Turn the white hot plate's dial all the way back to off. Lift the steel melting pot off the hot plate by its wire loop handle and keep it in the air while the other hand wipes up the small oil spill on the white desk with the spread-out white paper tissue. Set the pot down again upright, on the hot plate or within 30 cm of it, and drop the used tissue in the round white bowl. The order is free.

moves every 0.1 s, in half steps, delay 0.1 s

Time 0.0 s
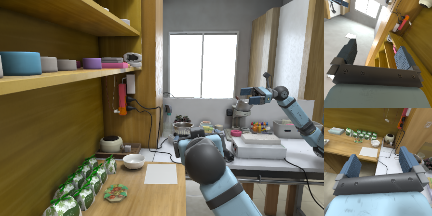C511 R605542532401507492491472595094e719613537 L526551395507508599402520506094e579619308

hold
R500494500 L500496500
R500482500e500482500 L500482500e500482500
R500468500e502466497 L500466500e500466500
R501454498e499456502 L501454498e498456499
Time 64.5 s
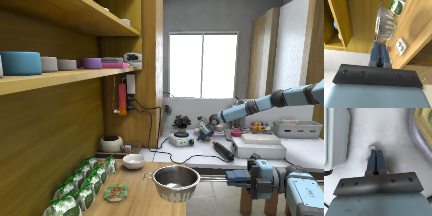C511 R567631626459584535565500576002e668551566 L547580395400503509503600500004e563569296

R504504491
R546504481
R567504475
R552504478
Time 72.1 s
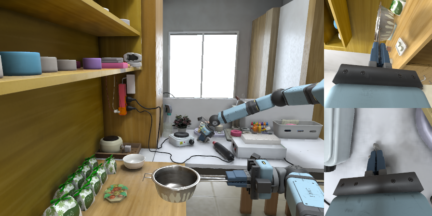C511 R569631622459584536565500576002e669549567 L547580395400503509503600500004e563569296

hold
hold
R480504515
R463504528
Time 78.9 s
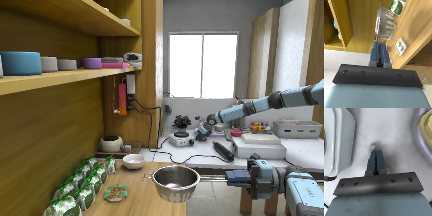C511 R566631625459584536565500576002e665553565 L547580395400503509503600500004e563569296

R561504477
R524504488
R481504499
R454502506
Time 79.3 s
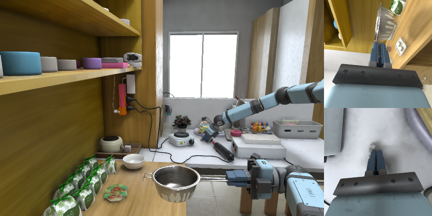C511 R575631622459584536565500576002e675547568 L547580395400503509503600500004e563569296

R459492502
R479478495
R489452487
R486432478
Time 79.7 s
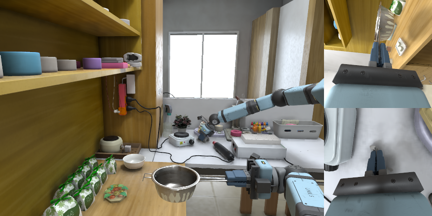C511 R568628621459584535565500576002e670549567 L547580395400503509503600500004e563569296

R487426466
R490428459
R497428453
R499430450
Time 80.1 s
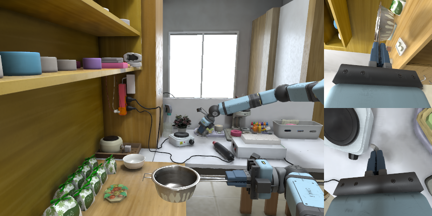C511 R566612613459584536565500576002e675543568 L547580395400503509503600500004e563569296

R498444459
R499464474
R499486487
R500496497
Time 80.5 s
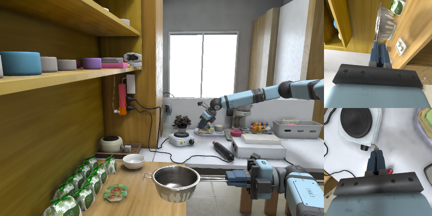C511 R565601606459584536565500576002e679538569 L547580395400503509503600500004e563569296

hold
hold
hold
hold
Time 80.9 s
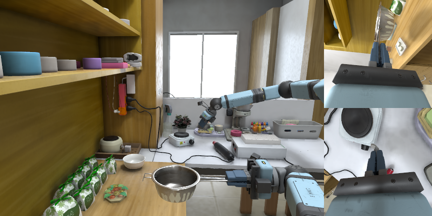C511 R565601605459584535565500576002e679538569 L547580395400503509503600500004e563569296

hold
hold
hold
hold
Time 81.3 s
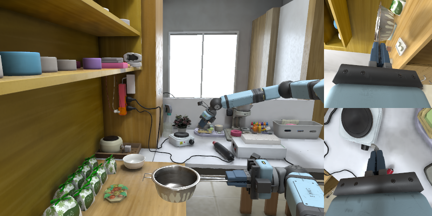C511 R565601605459584535565500576002e679538569 L547580395400503509503600500004e563569296

hold
hold
hold
hold
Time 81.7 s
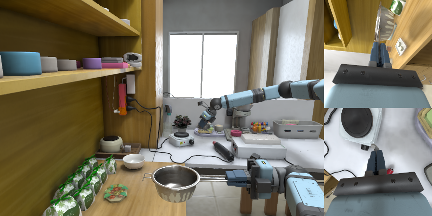C511 R565601605459584535565500576002e679538569 L547580395400503509503600500004e563569296

hold
R491500491
R482498480502500501500
R468496462502498501500
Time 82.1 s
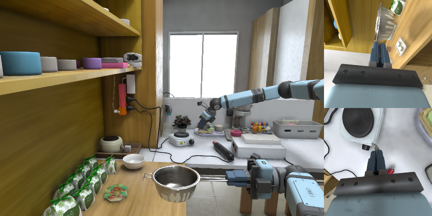C511 R564601604459584536565500576002e679538569 L547580395400503509503600500004e563569296

R454494447e470508498
R440494432500498503500e456516496
R433494425502496504500
R431496421503496502500
